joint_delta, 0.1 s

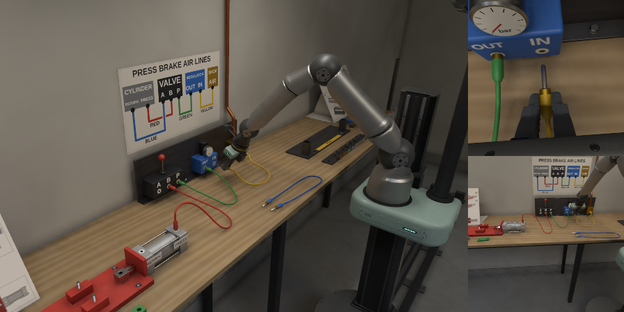R joints 57 39 -16 103 -1 12 23, 220 -598 905, 0 -49 -87, -100 -1 0, 13. Torso joints 525. Camera 1304 294 1598, -71 -56 -42, -62 78 2

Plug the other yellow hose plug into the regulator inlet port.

R506504504489501507497488
